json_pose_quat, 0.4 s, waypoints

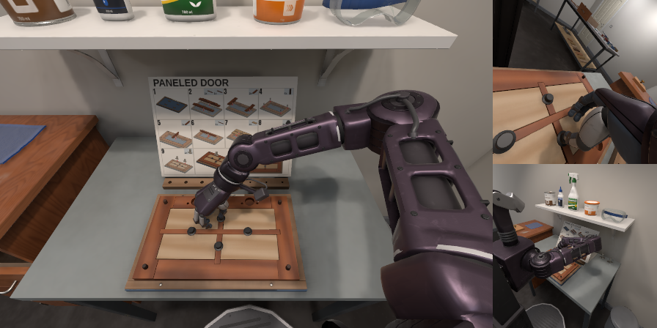R 369 22 54, 2 -1 -100, -34 94 -1, 23, tips 10 22 104, 20 57 105, 6 57 105, -8 34 56, -18 33 50. Base. Camera 124 -16 518, 66 -12 -74, -17 -98 0
{"arm": {"position": [0.369, 0.022, 0.054], "rotation": [0.011, -0.174, 0.985, -0.005], "gripper": 0.023, "thumb": [0.010, 0.022, 0.104], "index": [0.020, 0.057, 0.105], "middle": [0.006, 0.057, 0.105], "ring": [-0.008, 0.034, 0.056], "little": [-0.018, 0.033, 0.050]}, "base": [0.000, 0.000, 0.000]}

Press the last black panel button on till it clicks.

{"arm": {"position": [0.371, 0.022, 0.053], "rotation": [0.012, -0.174, 0.985, -0.006], "gripper": 0.024, "thumb": [0.016, 0.020, 0.105], "index": [0.019, 0.058, 0.105], "middle": [0.006, 0.058, 0.105]}}
